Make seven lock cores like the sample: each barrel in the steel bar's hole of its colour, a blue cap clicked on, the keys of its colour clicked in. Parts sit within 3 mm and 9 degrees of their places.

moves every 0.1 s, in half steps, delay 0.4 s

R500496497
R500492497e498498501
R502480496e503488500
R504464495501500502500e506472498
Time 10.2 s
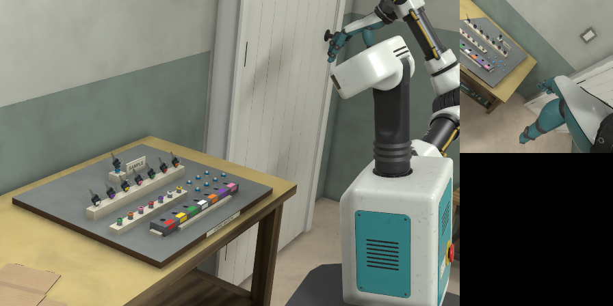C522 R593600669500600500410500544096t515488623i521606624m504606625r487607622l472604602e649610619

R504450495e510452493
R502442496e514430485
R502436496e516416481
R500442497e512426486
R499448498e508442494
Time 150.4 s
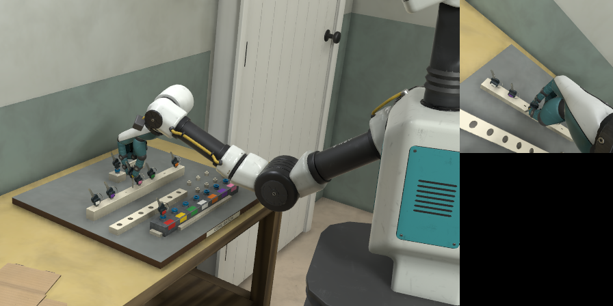C522 R464665611500600501416499554000t515536624i516556626m507544566r490540558l479540553e548649561

R550502463
R526504481r500501499
R508506491
R502506496
R500502497
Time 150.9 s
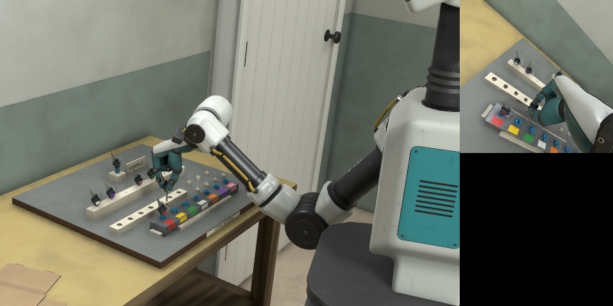C522 R483665597500600501415499553000t515536624i516556626m507545563r490542557l478541551e563662554

R500502497
R502502496
R500504497
R502504499
R502506499
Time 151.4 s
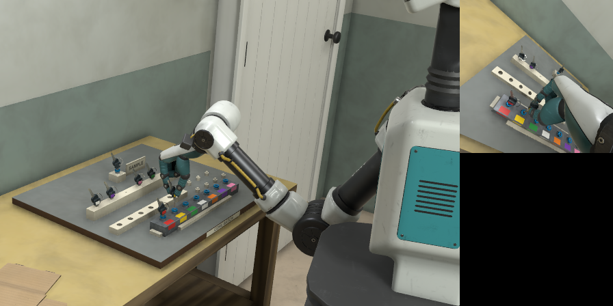C522 R485667596500600500415500553000t515536624i516556626m507545563r490542556l478542551e564663553

hold
hold
hold
R505504496500506500500t502514495i502486494
R505512496500512500500t503521492i504479491m500500501
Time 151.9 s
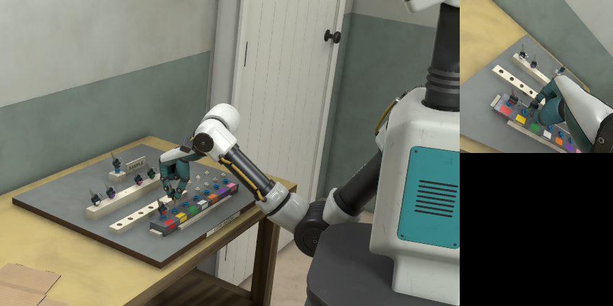C522 R485669596500600500415500553000t515536624i516556626m507545563r490542556l478542551e565663553

R505516496500516500500t503522491i504478490
R503514498501516502500t503523491i504478490
R502514496m500500499r500501500
R500516497500504500500
R502514499
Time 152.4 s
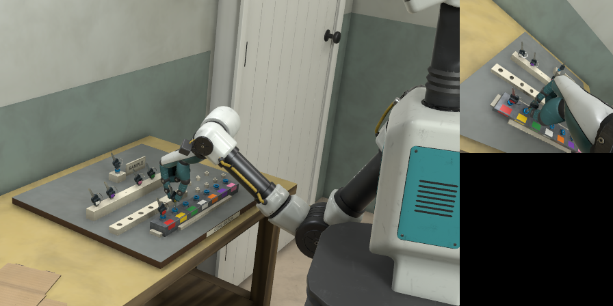C522 R485671595500600500418500557000t515536624i516556625m507545563r490542556l478542551e566664551

R503516498
R503520498
R503522498t505522491
R503522498
hold
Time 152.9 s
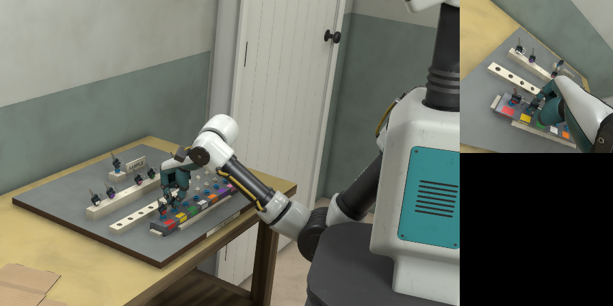C522 R485674596499600501422499562000t514537624i518556626m507545563r490543556l478542551e567665549

Rt503522491
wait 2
R503508498t503518493i502481492
R503494498t502514495i501484494
R500488497t502512496i501486495
R500482497t502511497i501488496
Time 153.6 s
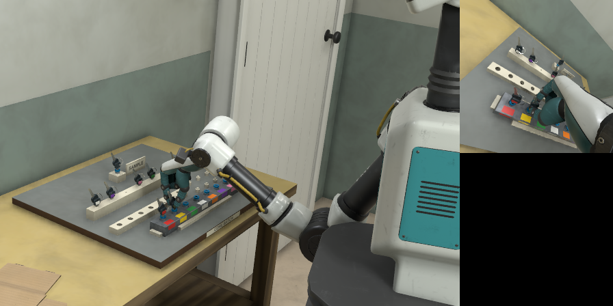C522 R485674596499600501422498562000t514538624i518556626m507545562r490543556l478542551e567665549

Rt502510497i502489496
R502488496t502510497i501490496
Rt501509497i500491497
hold
Ri501492497
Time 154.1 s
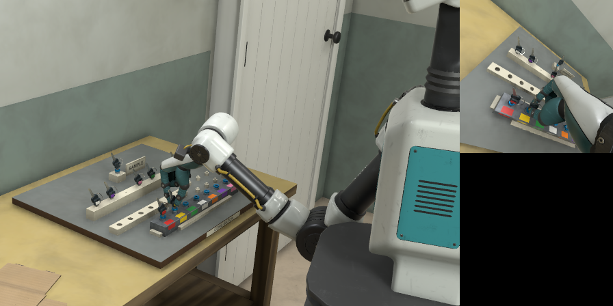C522 R485672596500600500422500562000t514536624i517556626m507545562r490543556l478542551e566664550

Rm500500501
R503500498t501508498
R503506498
R500508497
R500506497r500500501l500500501
